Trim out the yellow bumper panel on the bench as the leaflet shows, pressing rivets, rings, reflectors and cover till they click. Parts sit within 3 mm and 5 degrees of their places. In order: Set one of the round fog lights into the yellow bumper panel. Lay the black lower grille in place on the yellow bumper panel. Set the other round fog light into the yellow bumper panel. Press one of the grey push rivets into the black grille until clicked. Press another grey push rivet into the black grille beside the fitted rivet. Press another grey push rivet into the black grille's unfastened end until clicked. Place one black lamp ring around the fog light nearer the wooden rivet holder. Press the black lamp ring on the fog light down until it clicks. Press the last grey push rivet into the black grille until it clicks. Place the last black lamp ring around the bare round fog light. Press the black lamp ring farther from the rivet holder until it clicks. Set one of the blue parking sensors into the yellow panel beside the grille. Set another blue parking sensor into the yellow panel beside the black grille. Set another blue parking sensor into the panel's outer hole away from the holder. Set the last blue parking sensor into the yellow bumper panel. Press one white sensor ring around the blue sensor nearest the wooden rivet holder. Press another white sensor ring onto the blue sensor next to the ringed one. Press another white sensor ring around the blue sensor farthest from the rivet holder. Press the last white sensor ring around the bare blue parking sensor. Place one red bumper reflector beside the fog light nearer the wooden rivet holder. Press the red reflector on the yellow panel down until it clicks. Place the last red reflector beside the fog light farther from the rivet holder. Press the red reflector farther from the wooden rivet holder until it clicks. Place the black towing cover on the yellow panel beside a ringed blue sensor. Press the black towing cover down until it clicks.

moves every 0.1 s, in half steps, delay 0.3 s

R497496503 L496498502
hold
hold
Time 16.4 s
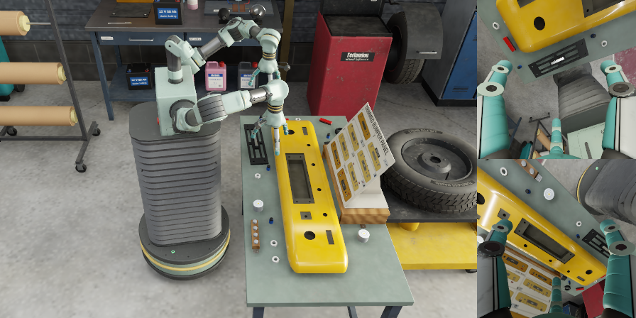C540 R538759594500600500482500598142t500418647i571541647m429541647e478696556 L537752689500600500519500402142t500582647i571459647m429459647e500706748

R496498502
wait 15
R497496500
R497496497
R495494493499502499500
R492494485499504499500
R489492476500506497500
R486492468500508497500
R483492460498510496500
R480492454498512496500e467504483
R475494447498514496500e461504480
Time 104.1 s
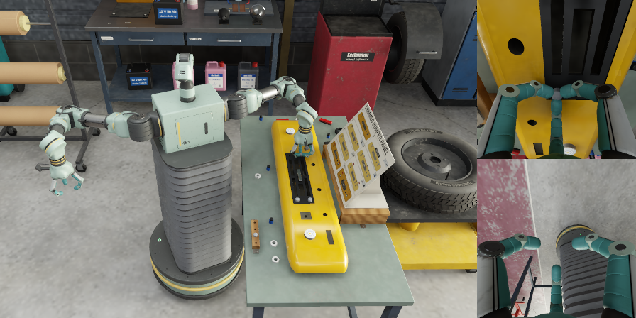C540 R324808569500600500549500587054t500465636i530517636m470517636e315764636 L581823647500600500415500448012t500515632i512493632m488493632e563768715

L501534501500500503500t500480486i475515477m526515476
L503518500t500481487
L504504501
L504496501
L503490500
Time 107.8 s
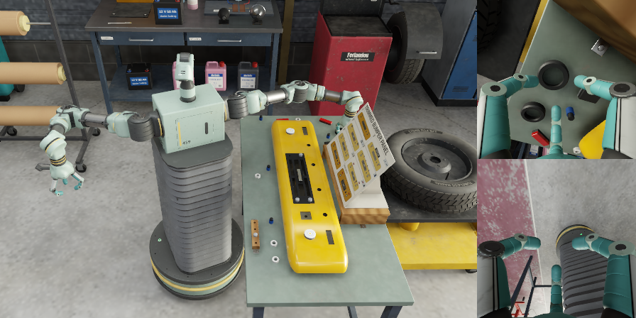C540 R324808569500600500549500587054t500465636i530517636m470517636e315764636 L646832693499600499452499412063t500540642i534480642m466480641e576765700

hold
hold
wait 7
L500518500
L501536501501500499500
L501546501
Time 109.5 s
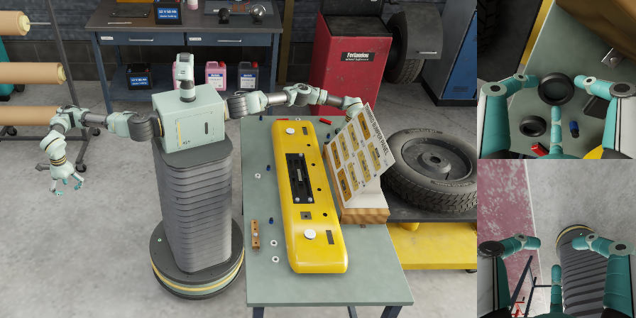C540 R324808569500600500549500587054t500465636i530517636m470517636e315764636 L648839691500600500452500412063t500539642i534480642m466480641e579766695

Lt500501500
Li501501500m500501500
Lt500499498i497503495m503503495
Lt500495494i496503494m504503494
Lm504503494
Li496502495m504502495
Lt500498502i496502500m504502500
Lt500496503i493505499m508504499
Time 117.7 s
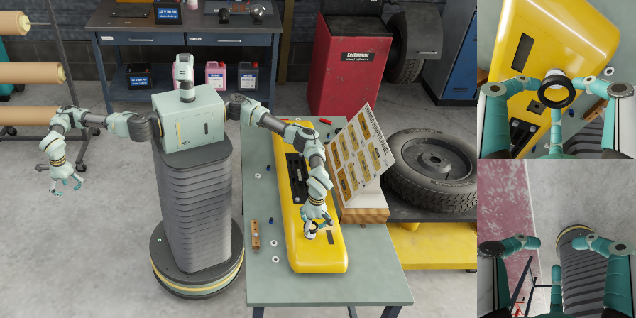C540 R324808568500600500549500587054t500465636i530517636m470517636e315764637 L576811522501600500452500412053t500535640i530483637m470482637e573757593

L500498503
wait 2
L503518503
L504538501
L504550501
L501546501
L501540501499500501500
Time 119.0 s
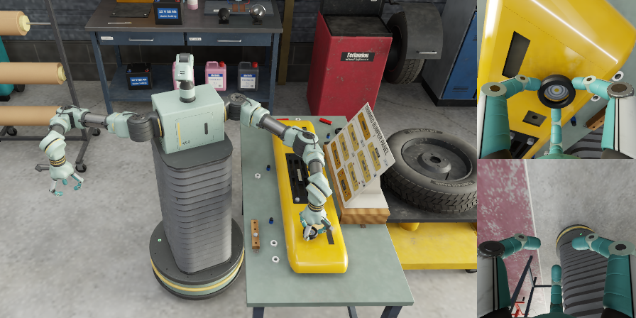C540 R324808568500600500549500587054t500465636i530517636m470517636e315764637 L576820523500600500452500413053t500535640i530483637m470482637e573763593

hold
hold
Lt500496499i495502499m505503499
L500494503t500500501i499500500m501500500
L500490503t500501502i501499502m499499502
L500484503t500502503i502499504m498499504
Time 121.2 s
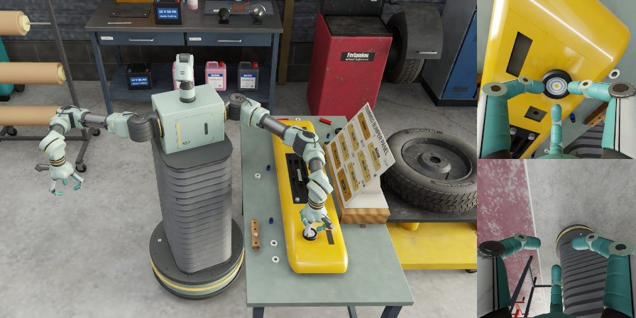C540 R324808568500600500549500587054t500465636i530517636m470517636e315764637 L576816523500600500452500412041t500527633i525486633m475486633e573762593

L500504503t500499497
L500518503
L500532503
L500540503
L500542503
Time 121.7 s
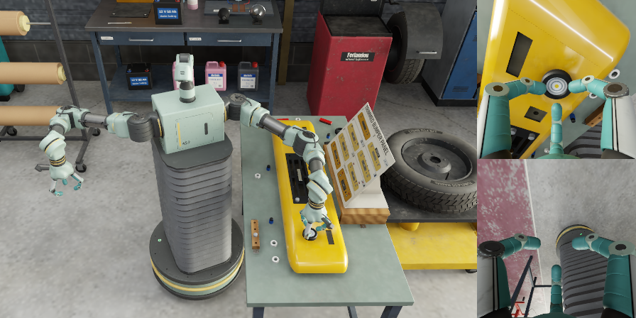C540 R324808568500600500549500587054t500465636i530517636m470517636e315764637 L576816523500600500452500412038t500528633i523487632m477487632e573762593

L500540503
L502542504m500500501
Li501500502
L502538504m500500503
Lt500498501i498501501m502501501
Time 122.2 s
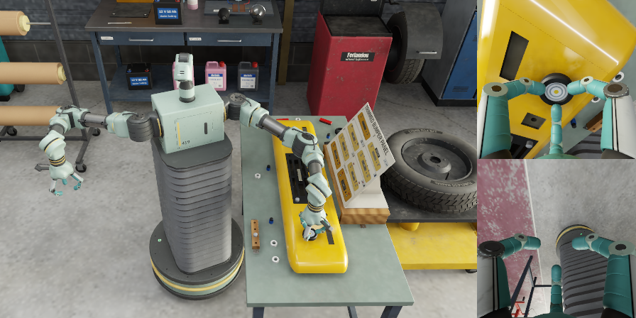C540 R323809569500600500549500587054t500465636i530517636m470517636e315764637 L576821523500600499452499412038t500527631i523486631m476486631e573764593

Lt500494499i493504498m507504498
Lt500490497i488507495m512507495
Lt500488496i486509493m514509494
L505524510t500485495i484510491m516510491
L506504514t500488499i490507495m510507495
L508484518t500494502i497502500m504502500
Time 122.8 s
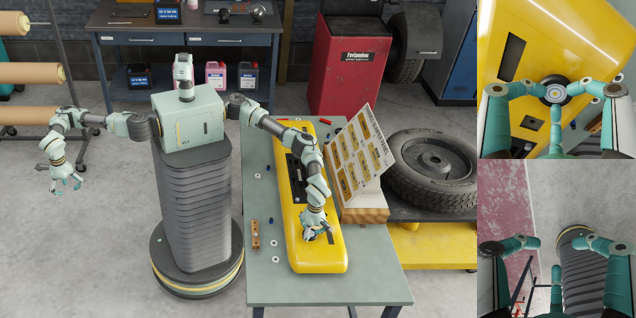C540 R323809569500600500549500587054t500465636i530517636m470517636e315764636 L575822522500600498451498413029t500524629i518488628m481488628e572765593

L505464513t500504506i502496506m498497506
L485448511t500507506i506495506m494495507
L449440511t500513506i514491508m485491509
L407446515t500510504
L371464523m491495504
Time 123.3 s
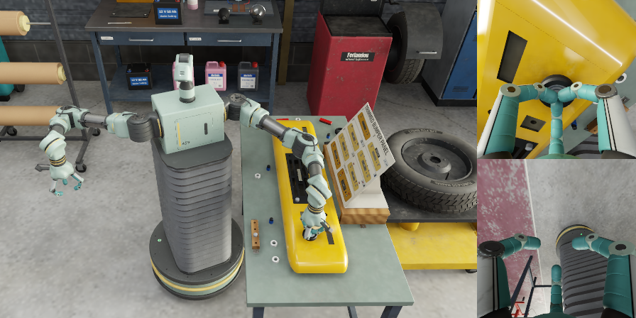C540 R324808568500600500549500587054t500465636i530517636m470517636e315764637 L576822523500600500452500412004t500513626i508497624m493496624e573765594

L348482526e491512489
L337500530e482528481
L334518530e472540471
L336534531501500501500e465550468
L351550529e459556465
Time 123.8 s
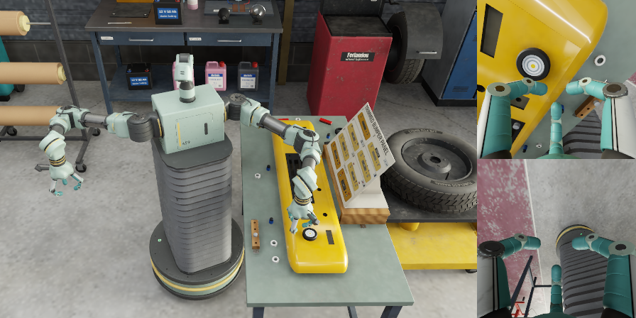C540 R324809568500600500549500587054t500465636i530517636m470517636e315764637 L560813525500600499452500413033t500525633i521488632m479488633e574761594

L374564525e459564471
L409570519
L442566512
L471552508
hold
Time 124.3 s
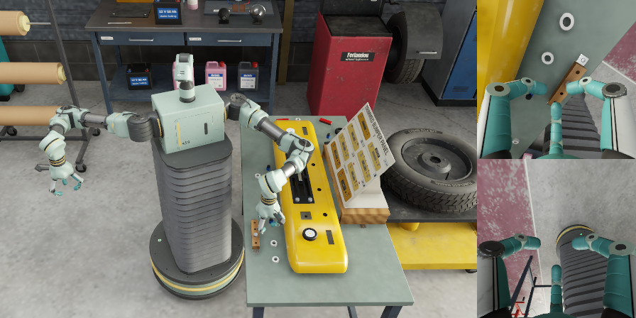C540 R324809568500600500549500587054t500465636i530517636m470517636e315764637 L530820530500600500452500412034t500525633i521488632m479488633e568770589

hold
hold
L500500503
hold
hold
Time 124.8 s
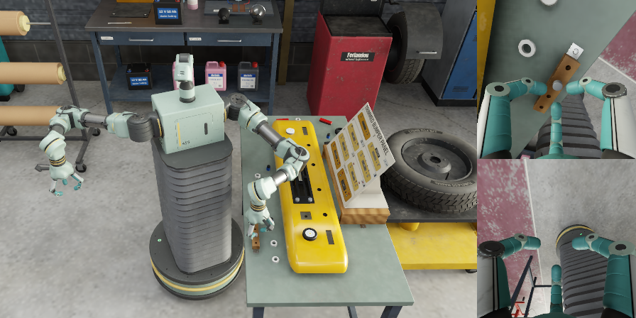C540 R324808568500600500549500587054t500465636i530517636m470517636e315764637 L522829531500600500452500412034t500525633i521488632m479488633e564778587

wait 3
L501516501t500494500i496502500m504503500
L500532500
L500536500m504503500
L500530500t500496500i496502500m505502500
Lt500497500i496502500m505502500
Lt500497500m505502500
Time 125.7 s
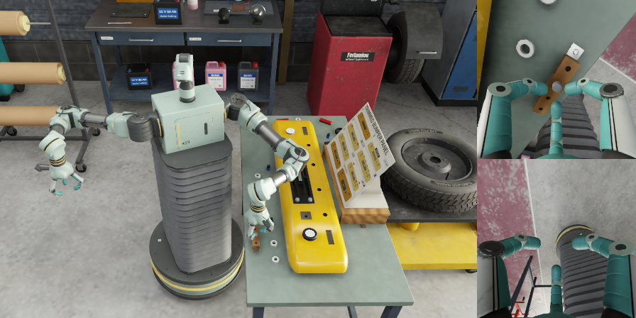C540 R324809568500600500549500587054t500465636i530517636m470517636e315764637 L522831531500600500452500412028t500521633i519489632m481489633e564779588

Lt500496500i496502501m505503500
Lt500496500i496502501m504503500
Lt500498500i496503500m502502500
Lt500497497i495503495m506504495
Lt500488491i484509486m517510485
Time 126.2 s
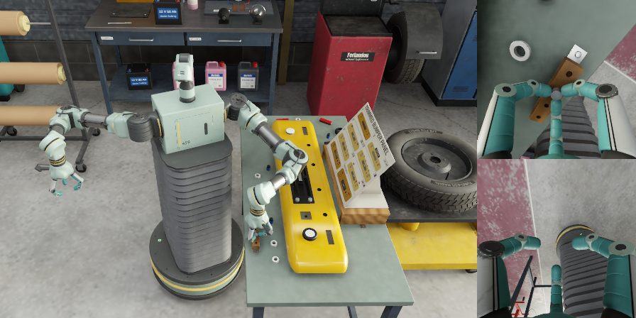C540 R324808568500600500549500587054t500465636i530517636m470517636e315764637 L522835531500600500452500412016t500516633i514491632m487492633e563781588

Lt500484488i480511481m521512480
Lt500485489i481511483
Lm520512482
hold
hold
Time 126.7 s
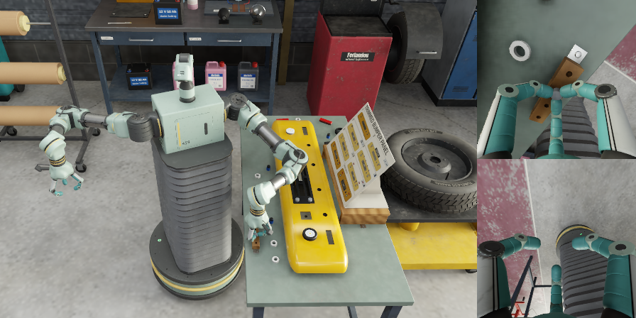C540 R324809568500600500549500587054t500465636i530517636m470517636e315764637 L522835531500600500452500412012t500515632i513493632m489493632e563781588

L500492503
L500488503
L500478503
L500472503
L501464501
L501458501
L501454501
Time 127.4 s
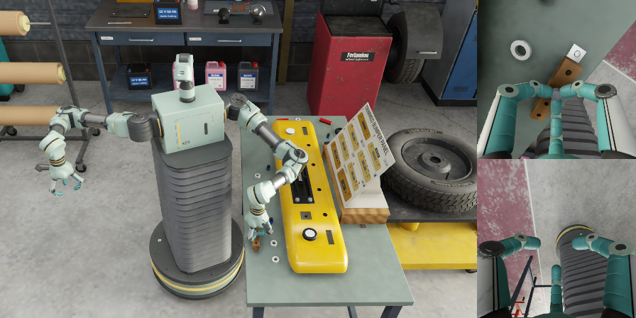C540 R324809568500600500549500587054t500465636i530517636m470517636e315764637 L522834531500600500452500412012t500515632i513493632m489493632e563780588

L502450504
L502444504
L505440507
L515426516500502500500
L530418530500506500500
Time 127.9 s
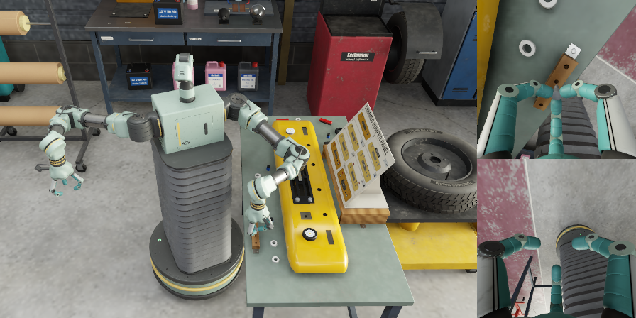C540 R324809568500600500549500587054t500465636i530517636m470517636e315764637 L522826531500600500452500412012t500515632i513493632m489493632e564776587

L557412553500512500500
L581418577500518500500
L602434596500522500500
L609452606500522500500
L605472602500522500500
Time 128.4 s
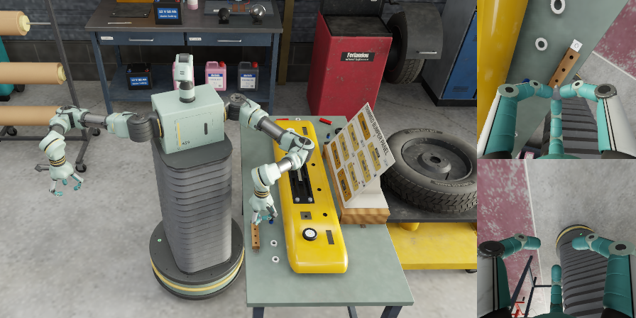C540 R324809568500600500549500587054t500465636i530517636m470517636e315764637 L527812535500600500449500414012t500515632i513493632m489493632e569766589

L592486590501518501500
L572498569501516501500
L553506552
L533506533500508500500
hold
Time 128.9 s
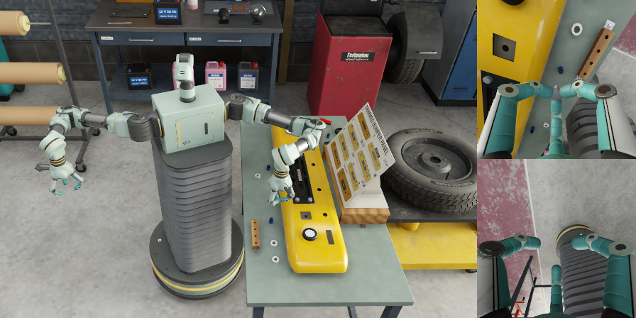C540 R324808568500600500549500587054t500465636i530517636m470517636e315764637 L546805553500600500437500422012t500515632i513493632m489493632e583759610

L507500507501502499500
hold
hold
hold
L500498503
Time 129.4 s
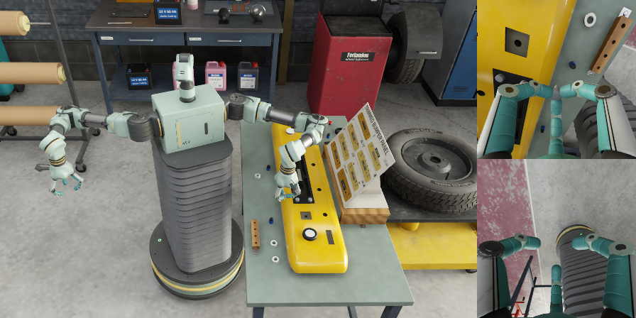C540 R324808568500600500549500587054t500465636i530517636m470517636e315764637 L551806558500600500434500425012t500515632i513493632m489493632e587758618

B494502499
B484506499
B472511498
L501494514497500500500 B461515498
B451518497
B442521497
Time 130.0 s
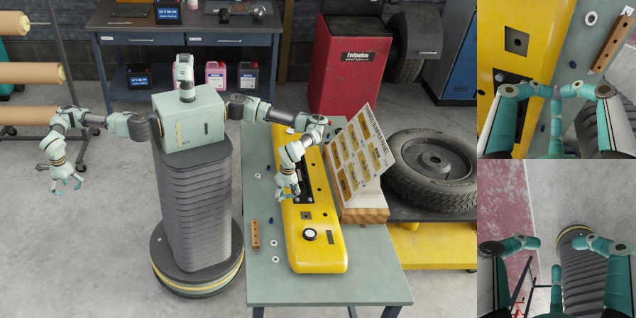C540 R324809570500600501549500587054t500465636i530517636m470517636e315764640 L551806559500600501434501425012t500515632i513493632m489493632e586758620

B437524496
B434525496
B434525496
B435524496
B439523496
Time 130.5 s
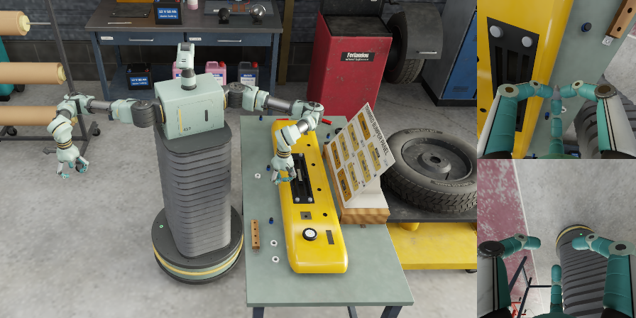C540 R322809599500600500550500587054t500465636i530517636m470517636e314764668 L549806586500600500433500425012t500515632i513493632m489493632e585758646

B445521496
B453518497
B463514498
B474509499
L500500494 B486505499
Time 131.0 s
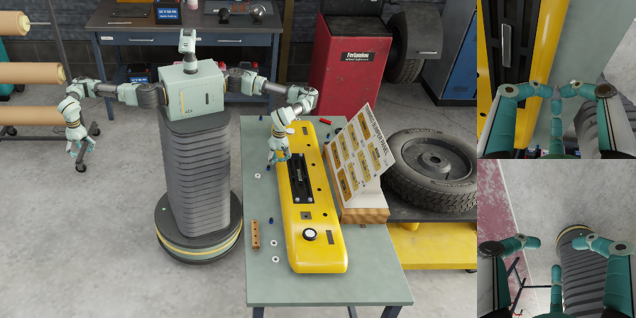C540 R320808634500600500551500586054t500465636i530517636m470517636e313764702 L547806619500600500432500426012t500515632i513493632m489493632e584758677

hold
hold
hold
hold
hold
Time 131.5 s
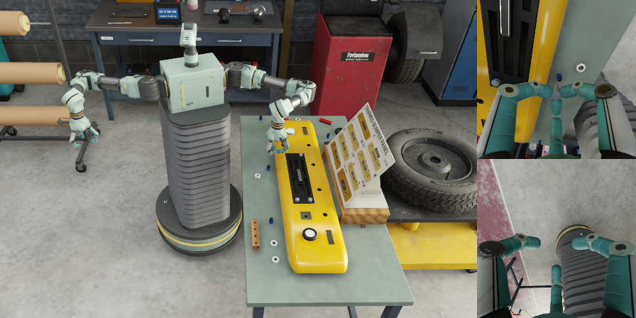C540 R320808648500600499551501586054t500465636i530517636m470517636e312764715 L547806631500600500432500427012t500515632i513493632m489493632e584758689

L503494508
L513492515500502500500
L531488526500506500500
R501498499 L557490550500512500500
L578494572500516500500
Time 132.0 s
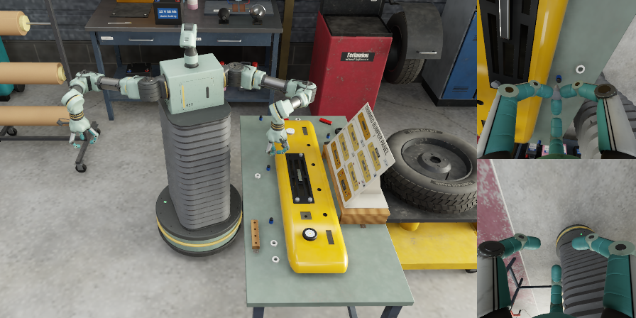C540 R320808647500600500551500586054t500465636i530517636m470517636e313764715 L547806630500600500432500427012t500515632i513493632m489493632e584758689

L591508584499520501500
L591522584499518501500
L574536568500516500500
L552540547
L527532527500506500500
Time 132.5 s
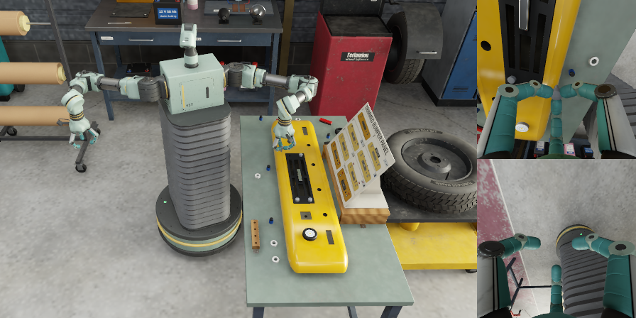C540 R320809646500600500551500586054t500465636i530517636m470517636e312764715 L557805638500600500427500432012t500515632i513493632m489493632e588756701

hold
hold
hold
hold
hold
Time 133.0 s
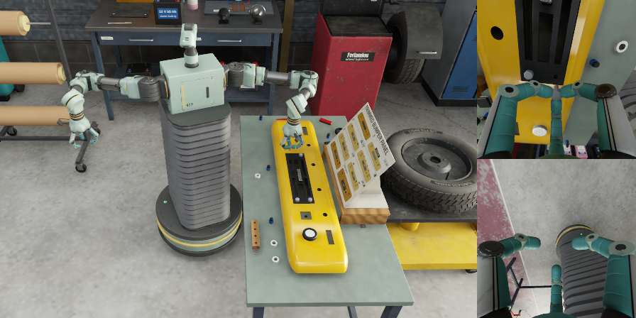C540 R320808646500600500551500586054t500465636i530517636m470517636e312764715 L567812648500600500422500437012t500515632i513493632m489493632e590758714

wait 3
L501516499
L503532497501500499500
L503542497
L501538499
L501534499
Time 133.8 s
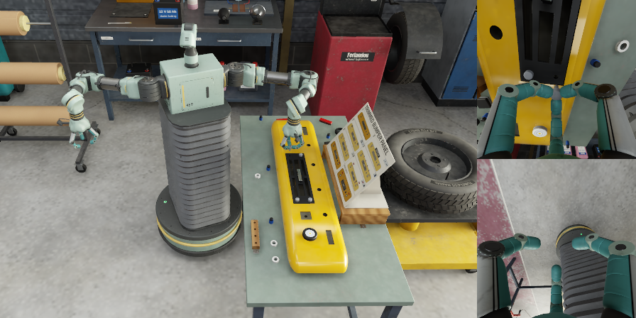C540 R320808646500600500551500586054t500465636i530517636m470517636e312764715 L567813648500600500422500437012t500515632i513493632m489493632e590758714

L501528501
L500522503
L500512503
hold
hold
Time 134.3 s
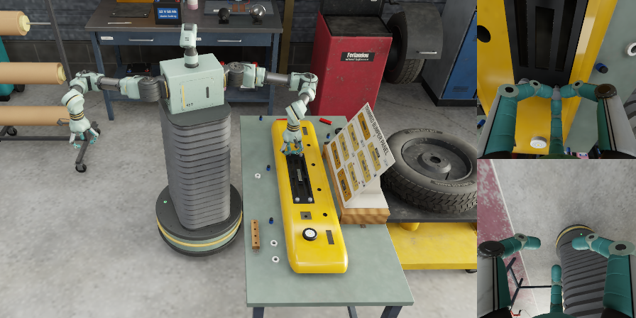C540 R320808646500600500551500586054t500465636i530517636m470517636e312764715 L567820647500600501422500437012t500515632i513493632m489493632e590761713

hold
L500508503
L500518503
L500528503
L501532501i480511482m521513479
L501534501t500486490i481511484m520512481
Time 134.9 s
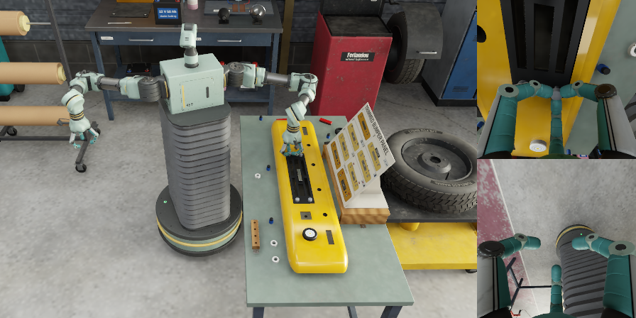C540 R320808646500600500551500586054t500465636i530517636m470517636e312764715 L567822647500600500422500437012t500515632i513493632m489493632e589762713

L501538501t500484488i479512481m522514478
L503538503t500482486i477514478m524514476
L503534503t500480485i475515475m526515474
L503520503
L503504503
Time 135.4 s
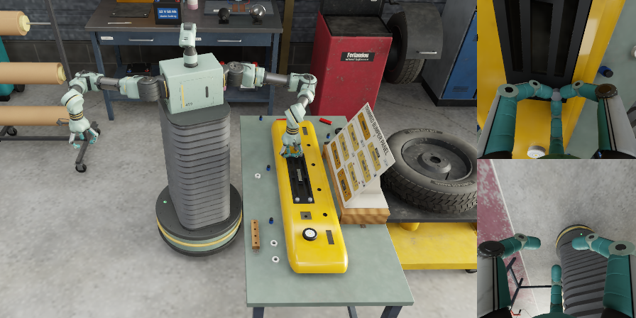C540 R319809647500600500551500586054t500465636i530517636m470517636e312764715 L567824647501600499422500437013t500515631i513492631m488493631e589764714

L503496503
L503490503
hold
hold
Lt500480484m526515472
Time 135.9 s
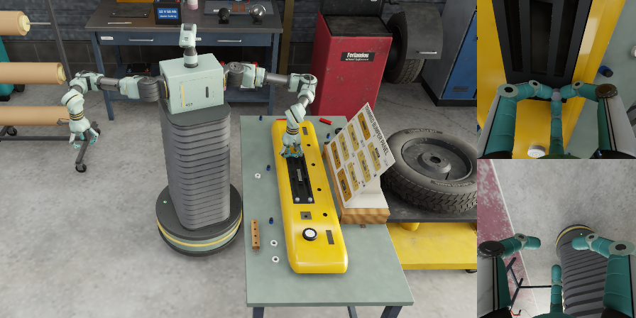C540 R320809646500600500551500586054t500465636i530517636m470517636e312764715 L567824647500600500422500437013t500515631i513492631m488493632e589763713

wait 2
Lt500489493i485508489m515509488
L501492501t500499500i499500500m501500500
L501474501t500502500i501499500m499499500
L503454503t500503500i503498500m498498500
L513430512t500504499i504498499m497498499
L528422529t500507500i507496500m492495500
L561436558500498500500t500514500i513492501m485492500
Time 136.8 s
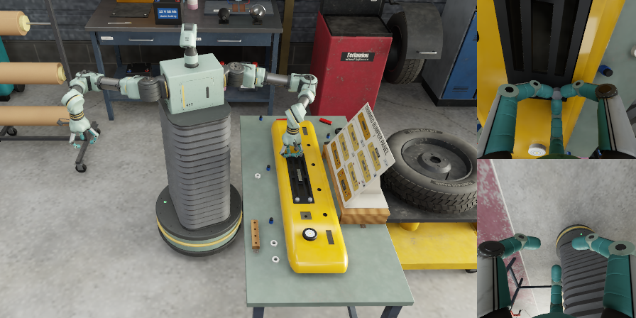C540 R320808646500600500551500586054t500465636i530517636m470517636e312764715 L567823647500600501422501437014t500516633i513493632m488493633e589763713

L591458587500496500500t500515506i518490510m481489509
L617482610500494500500t500515508
L630494619500494500500t500509507
L633500622500494500500
L633504622500494500500
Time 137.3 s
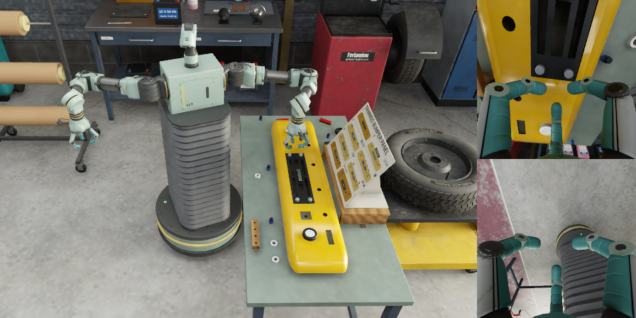C540 R320809646500600500551500586054t500465636i530517636m470517636e312764715 L574812653500600500423500437042t500529633i525485634m475486634e590757721

L630508622500494500500
L631510623500494500500m499500500
L631514623499494499500t500501501
L631518623500494497500t500501501
L631522620500492497500
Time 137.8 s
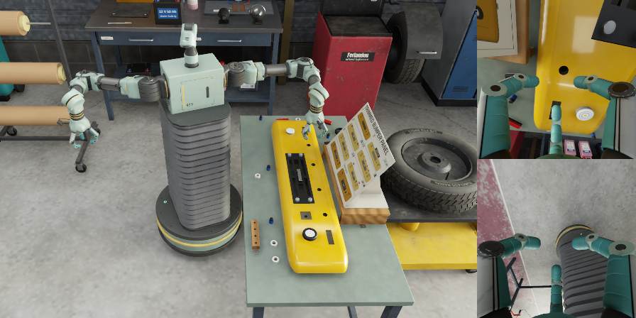C540 R320808647500600500551500586054t500465636i530517636m470517636e312764715 L599812676500600500425500434061t500538641i534481642m467481641e587755745

L630528619
L628536618501494499500
L624546616501494499500
L609558603
L590564585500496497500
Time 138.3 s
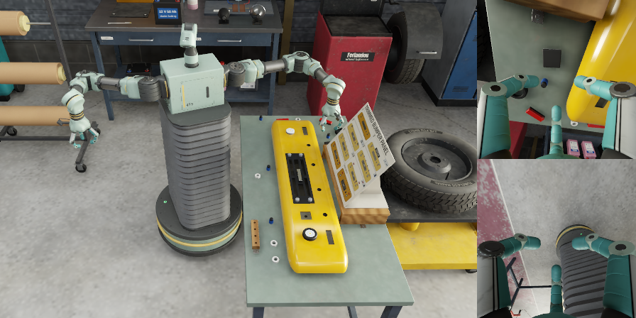C540 R320808647500600500551500586054t500465636i530517636m470517636e312764715 L623816698500600500428500431062t500539641i534481642m466481641e584753756

L563564558500496497500
L538556538
L519538518
L507520510
hold
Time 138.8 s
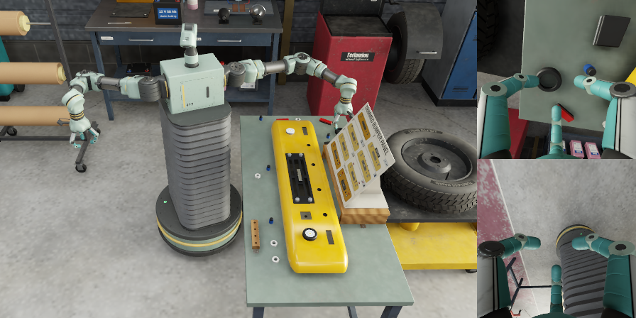C540 R320808647500600500551500586054t500465636i530517636m470517636e312764715 L644827717500600500430500428062t500539641i534481642m466481641e585755753

hold
hold
hold
hold
L497496500
L497496497
